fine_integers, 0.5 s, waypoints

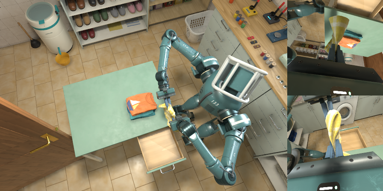R 383 -11 1068, -1 85 -52, 100 2 1, 5. L 380 72 1075, 1 -53 -85, 100 2 0, 4. Base. Camera 658 326 2184, -12 -38 -92, -96 29 0
38305,-1064,106849,-15807,-16246,-9007,491,37978,7246,107500,18799,19206,-5378,371,0,0,0

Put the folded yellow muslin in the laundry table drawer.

38297,-77,105025,-13780,-14160,-10851,657,37879,7734,108001,20557,20960,-2646,0,-1,-5,0
